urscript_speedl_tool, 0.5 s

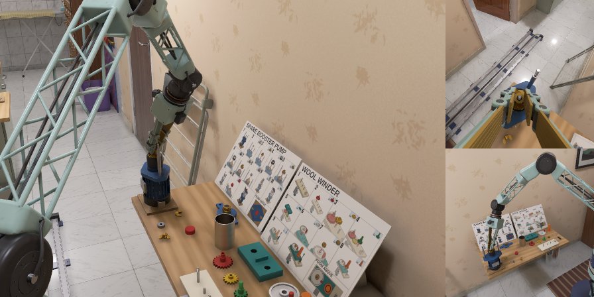R -253 666 1547, -39 87 30, 60 0 80, 20. Base. Camera 913, 0 40 92, 100 0 0

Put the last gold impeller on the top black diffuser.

speedl(in_tool([-0.001, 0.000, 0.001, 0.00, 0.00, 0.00]), a=5)
rq_move(188)
set_base([0.000, 0.000, 0.000])
